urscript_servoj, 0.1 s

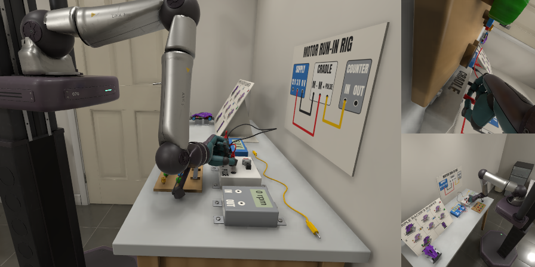R joints -13 82 -23 97 -57 -98 -69, 551 141 61, 85 47 -23, -49 87 -1, 0, tips 18 36 105, 19 54 108, 7 45 62, -10 43 56, -22 42 51. Torso joints 782. Base. Camera 628 -470 315, -28 92 -28, 95 30 1
servoj([-0.2232, 1.4271, -0.4014, 1.6924, -1.0027, -1.7019, -1.1969])
rq_move(255)
set_thumb([0.018, 0.036, 0.105])
set_index([0.019, 0.054, 0.108])
set_middle([0.007, 0.045, 0.062])
set_ring([-0.010, 0.043, 0.056])
set_little([-0.022, 0.042, 0.051])
set_torso([0.782])
set_base([0.000, 0.000, 0.0000])

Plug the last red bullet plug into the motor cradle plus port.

servoj([-0.2218, 1.4323, -0.4020, 1.6849, -1.0033, -1.7002, -1.1949])
set_thumb([0.020, 0.051, 0.097])
set_index([0.024, 0.034, 0.093])
set_middle([0.007, 0.044, 0.062])
set_little([-0.021, 0.042, 0.051])
